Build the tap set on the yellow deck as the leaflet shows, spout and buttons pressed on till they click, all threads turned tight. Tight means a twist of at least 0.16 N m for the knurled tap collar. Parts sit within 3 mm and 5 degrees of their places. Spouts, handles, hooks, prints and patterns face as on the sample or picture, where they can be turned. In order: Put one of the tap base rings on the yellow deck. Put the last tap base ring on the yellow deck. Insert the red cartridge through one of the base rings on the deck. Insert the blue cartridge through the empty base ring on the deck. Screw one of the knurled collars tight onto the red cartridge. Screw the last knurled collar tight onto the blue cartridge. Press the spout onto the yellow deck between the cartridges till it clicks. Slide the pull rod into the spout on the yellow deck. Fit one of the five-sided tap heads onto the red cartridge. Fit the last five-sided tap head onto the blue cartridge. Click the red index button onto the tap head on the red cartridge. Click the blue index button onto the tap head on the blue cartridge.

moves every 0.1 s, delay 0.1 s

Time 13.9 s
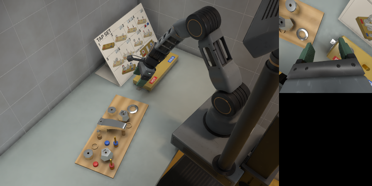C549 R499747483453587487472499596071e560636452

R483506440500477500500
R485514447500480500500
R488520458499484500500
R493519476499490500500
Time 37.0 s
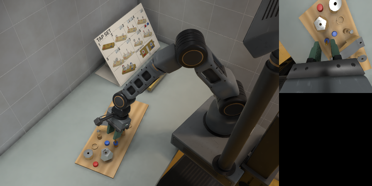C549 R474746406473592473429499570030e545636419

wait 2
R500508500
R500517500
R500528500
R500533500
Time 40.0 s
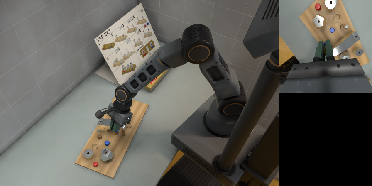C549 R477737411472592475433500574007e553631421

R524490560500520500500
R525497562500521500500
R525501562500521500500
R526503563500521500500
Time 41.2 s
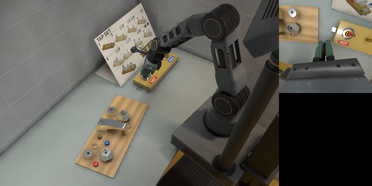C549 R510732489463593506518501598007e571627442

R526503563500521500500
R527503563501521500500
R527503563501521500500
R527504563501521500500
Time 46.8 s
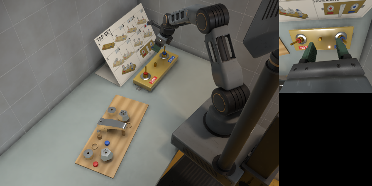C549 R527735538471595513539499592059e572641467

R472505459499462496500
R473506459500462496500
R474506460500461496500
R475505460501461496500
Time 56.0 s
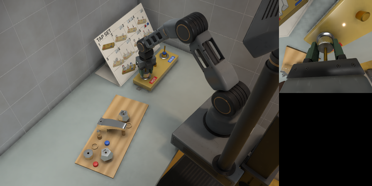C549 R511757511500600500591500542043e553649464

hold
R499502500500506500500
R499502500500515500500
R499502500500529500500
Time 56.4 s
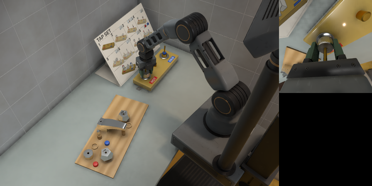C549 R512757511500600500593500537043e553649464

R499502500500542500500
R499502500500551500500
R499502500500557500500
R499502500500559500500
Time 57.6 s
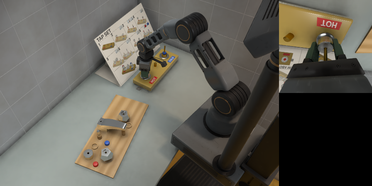C549 R512757511500600500467500406043e553649465

R499501500500560500500
R499501500500559500500
R499501500500559500500
R499501500500559500500
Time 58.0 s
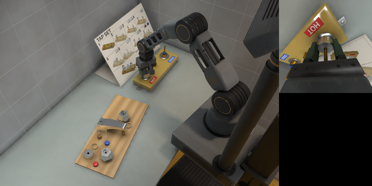C549 R512757511500600500406500465043e553649464

R499501500500560500500
R499501500500560500500
R499501500500559500500
R499501500500559500500
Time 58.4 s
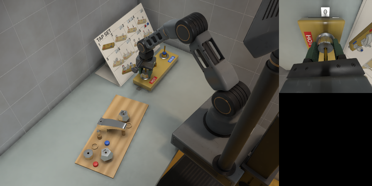C549 R512758511500600500413500549043e553649464

R499501500500559500500
R499501500500560500500
R499501500500559500500
R499501500500554500500
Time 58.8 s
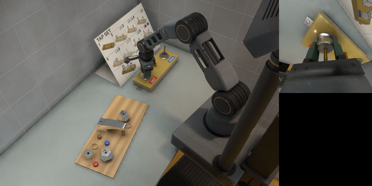C549 R512758511500600500482500598043e553649464

R499501500500548500500
R499501500500536500500
R499501500500523500500
R499501500500511500500
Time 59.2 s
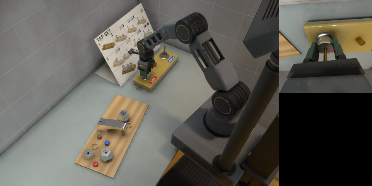C549 R512758511500600500549500587043e553649464

hold
hold
R499501500500500500510
hold
hold
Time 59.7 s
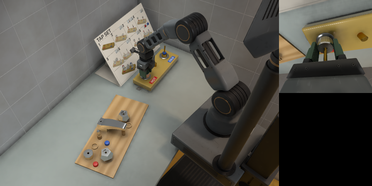C549 R512758511500600500557500582043e553649464

hold
hold
hold
hold
R500500500500494500500
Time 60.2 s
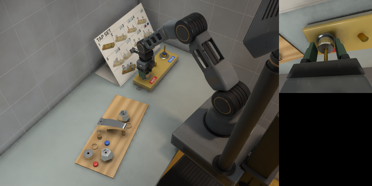C549 R511758511500600500557500582053e553650465

R501500500500485500500
R500500500500471500500
R500499500500458500500
R500499500500449500500
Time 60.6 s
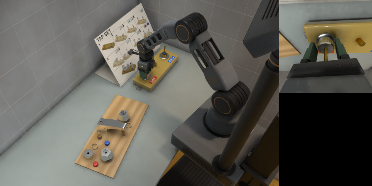C549 R511758511500600500536500593053e553649465

R500500500500444500500
R500500500500441500500
R500500500500441500500
R500500500500441500500
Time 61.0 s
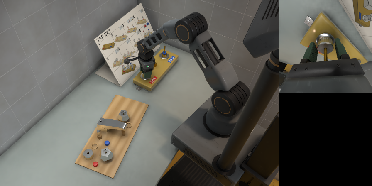C549 R511758511500600500457500590053e553649464

R500500500500441500500
R500500500500441500500
R500500500500442500500
R500500500500442500500
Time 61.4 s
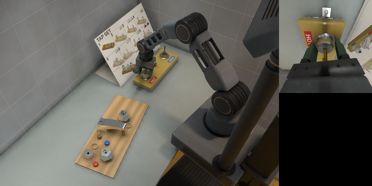C549 R511758511499600500403499524053e553649464

R500500500500441500500
R500500500500441500500
R500500500500441500500
R500500500500441500500
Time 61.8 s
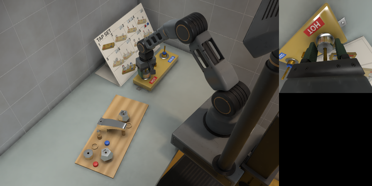C549 R511758511499600500419499441053e553649464

R500500500500441500500
R500500500500441500500
R501500500500441500500
R501500500500441500500
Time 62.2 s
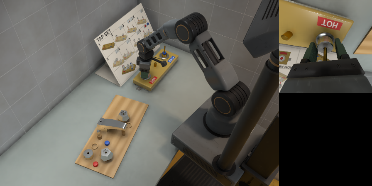C549 R511758511499600499505499400053e553649465

R500500500501441500500
R500500500501441500500
R500500500500442500500
R500500501500441500500
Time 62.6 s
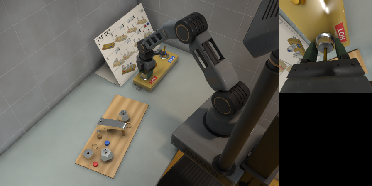C549 R511758511500600500573500432053e553649464

R500500501500442500500
R500500500500446500500
R500500499500452500500
R500500500500465500500
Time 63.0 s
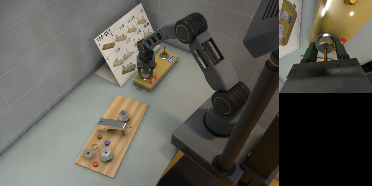C549 R511758512500600500599500510053e553650465

R500500500500478500500
R500500500500490500500
R500500500500497500500
hold
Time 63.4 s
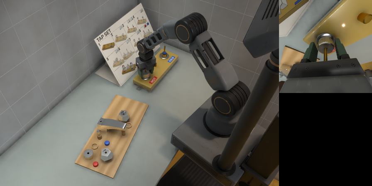C549 R511758511500600500589500546053e553650465

hold
R500500500500500500460
R500500500500500500460
R500500500500500500460
hold
R500500500500500500460
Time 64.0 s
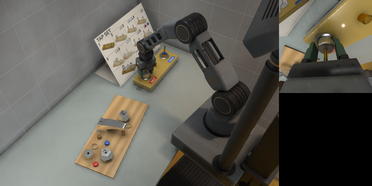C549 R511758512500600500589500546046e553650465

R500500500500500500490
R500500500500501500490
R500500500500501500490
R500500500500503500500
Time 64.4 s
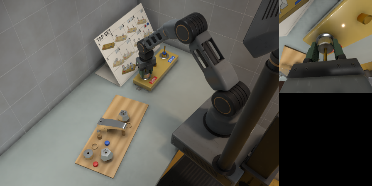C549 R512758512500600500589500546043e553650465

R500500500500510500500
R500500499500522500500
R500500499500536500500
R499500499500547500500
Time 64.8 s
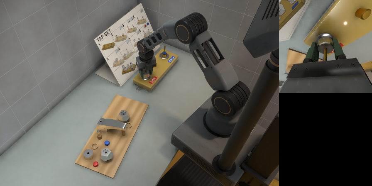C549 R512758512500600500595500530043e553649465

R499500499500554500500
R499500499500557500500
R499500500500559500500
R499500500500559500500
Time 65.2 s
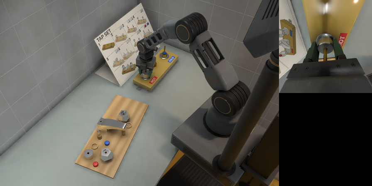C549 R512758512500600500590500455043e553650465

R499500500500559500500
R499500500500560500500
R499500500500560500500
R499500500500559500500
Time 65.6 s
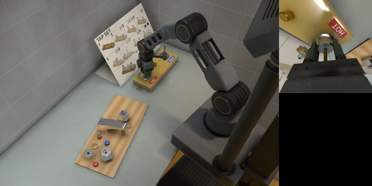C549 R512758511500600500523500403043e553650465

R499500500500559500500
R499500500500560500500
R499500500500559500500
R499500500500559500500
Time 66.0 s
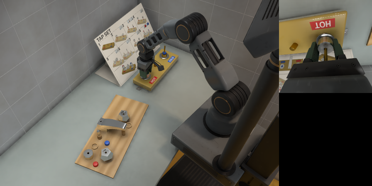C549 R512758511500600500439500421043e553649465

R499500500500559500500
R499500501500559500500
R499500501500559500500
R499500501500559500500
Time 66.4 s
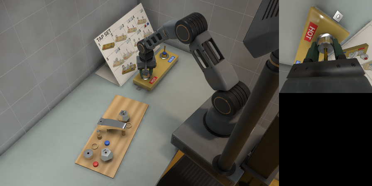C549 R512758511500600500400500497043e553649465

R499500501500559500500
R499500501500559500500
R499500500500559500500
R500500500500559500500
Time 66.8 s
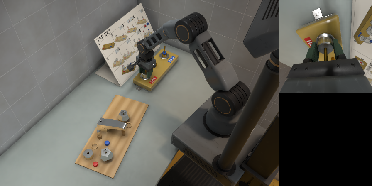C549 R511758511500600500433500575043e553650465

R500500500500559500500
R500500500500557500500
R500500500500552500500
R500500500500542500500
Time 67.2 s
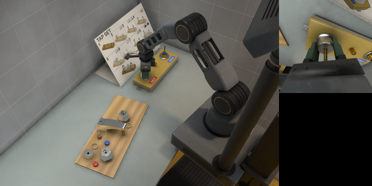C549 R511758511500600500514500599043e553650465

R500500500500528500500
R500500500500516500500
hold
hold
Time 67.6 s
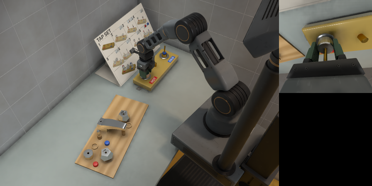C549 R511758512500600500557500582043e553650465

hold
R500500500500500500510
hold
hold
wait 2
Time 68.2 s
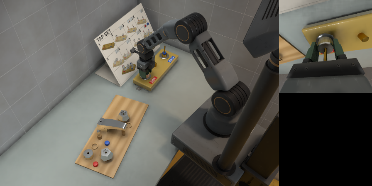C549 R511758512500600500558500582049e553650465

hold
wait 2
R500500500500496500500
R500500500500490500500
R500499500500478500500
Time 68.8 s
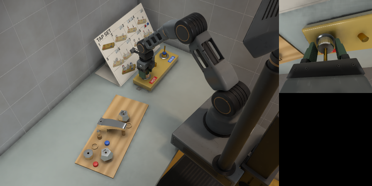C549 R511758512500600500556500583053e553650465

R500499500500464500500
R500500500500453500500
R500500500500446500500
R500500500500443500500
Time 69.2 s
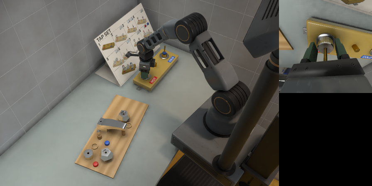C549 R511758512500600500510500600053e553650465

R500500500500441500500
R500500500500441500500
R500500500500441500500
R500500500500441500500
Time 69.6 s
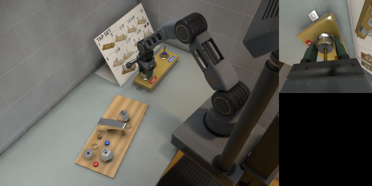C549 R511758511500600500431500572053e553650465

R500500500500441500500
R500500500500441500500
R500500500500441500500
R500500500500440500500
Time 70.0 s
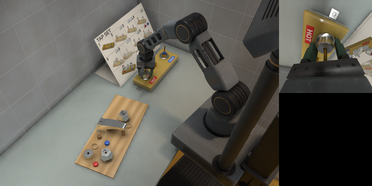C549 R511758511499600500402499481053e553650465

R500500500500441500500
R500500500500442500500
R500500500500442500500
R500500500500441500500
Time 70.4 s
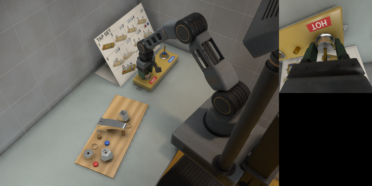C549 R511758511499600500443499418053e553650465

R500500500500441500500
R500500500500441500500
R500500500500441500500
R500500500500441500500
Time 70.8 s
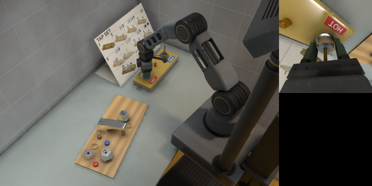C549 R511758511499600499527500404053e553650465

R500500500500441500500
R500500500501441500500
R500500500501441500500
R500499500500443500500
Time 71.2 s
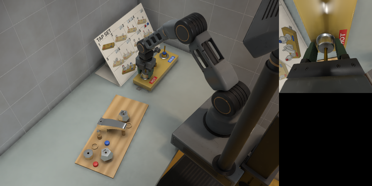C549 R511758511500600500595500469053e553650465

R500499500500448500500
R501500500500458500500
R501500500500471500500
R500500500500484500500
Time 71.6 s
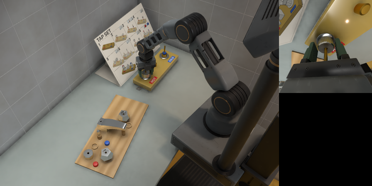C549 R511758511500600500594500533053e553650465

hold
hold
hold
R500500500500500500460
R500500500500500500460
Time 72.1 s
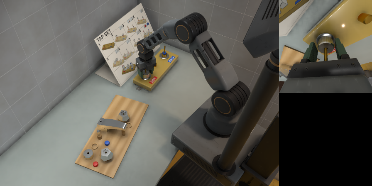C549 R511758511500600500589500546053e553650465

R500500500500500500460
R500500500500500500460
R499500500500500500460
R499500500500500500490
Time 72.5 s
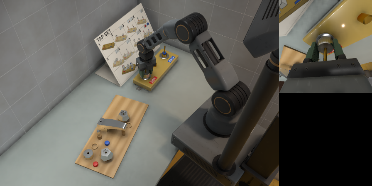C549 R512758511500600500589500546043e553650465

R499500500500500500490
R499500500500500500490
R499500500500504500500
R499500500500510500500
R499500500500522500500
R499500500500536500500
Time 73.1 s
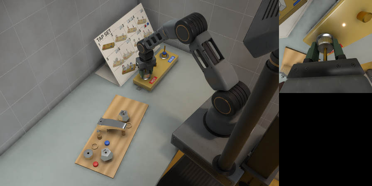C549 R512758511500600500592500540042e553650465

R499500500500547500500
R499500500500555500500
R499500500500559500500
R499500500500560500500
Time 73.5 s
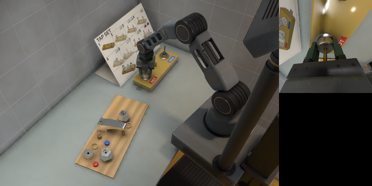C549 R512758511500600500597500477042e553650465

R499500500500559500500
R499500500500559500500
R499500500500560500500
R499500500500560500500
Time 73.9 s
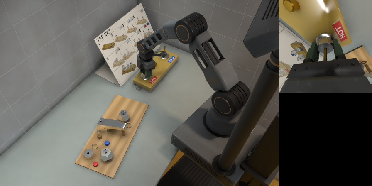C549 R512758511500600500544500410042e553650465

R499500500500560500500
R499500500500560500500
R499500500500560500500
R499500500500560500500
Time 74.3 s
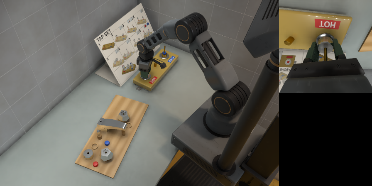C549 R512758511500600499449499414042e553650465

R499500500500560500500
R499500500500560500500
R499500500500560500500
R499500500500560500500
